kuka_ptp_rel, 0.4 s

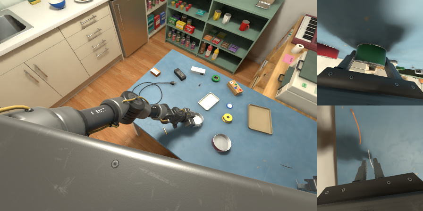R joints 3 35 51 44 -53 -66 -9, 267 -706 33, 0 0 -100, -3 100 0, 19. L joints 46 -7 -121 39 6 0 75, 518 -138 26, 35 -68 -64, 89 45 0, 78. Torso joints 945. Base. Camera 114 15 843, 48 12 -87, 24 -97 0

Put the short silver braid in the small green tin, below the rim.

R: PTP_REL {A1 0.79, A2 0.63, A3 -2.90, A4 -4.39, A5 4.52, A6 3.58, A7 -3.26}
R: GRIP(15.5)
L: GRIP(71.7)
